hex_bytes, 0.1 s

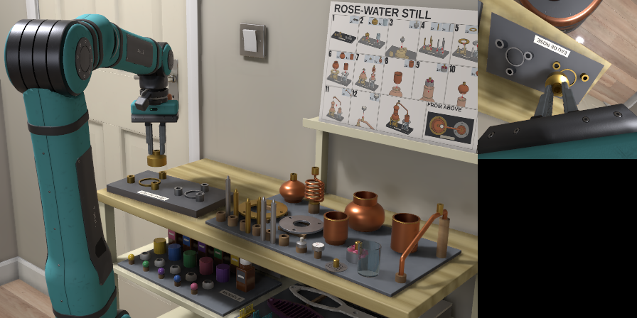R -204 481 1642, 1 100 -1, -100 1 1, 18. Camera 598, 0 29 96, 100 0 0

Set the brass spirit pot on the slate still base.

7EA821868800800800EAB
